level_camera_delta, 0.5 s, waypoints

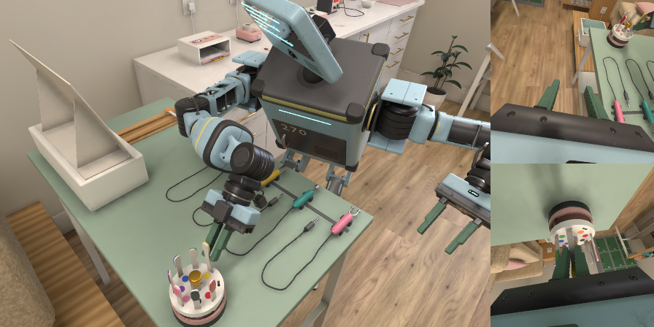R -69 566 397, -41 73 -55, 80 1 -59, 11. L 381 513 395, -63 65 -43, -56 0 83, 47. Base. Camera 685, 0 63 77, 100 0 0

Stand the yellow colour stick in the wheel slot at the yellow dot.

R500532500500500500489 L501500500499502500500 B500500500
